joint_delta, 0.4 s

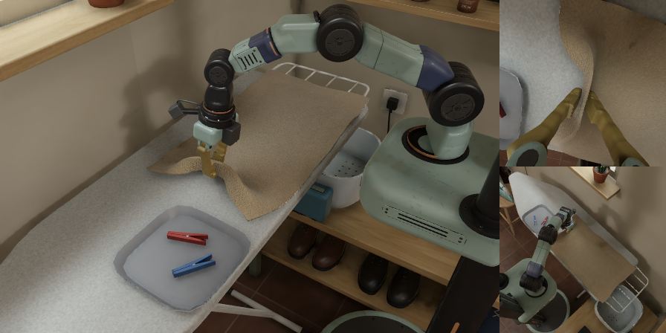R joints -26 56 63 1 54 25, 431 188 911, 10 6 -99, 1 -100 -6, 5. Torso joints 749. Camera -10 736 1492, 42 -65 -64, -84 -54 0

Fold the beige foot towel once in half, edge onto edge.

R733443610834548085496
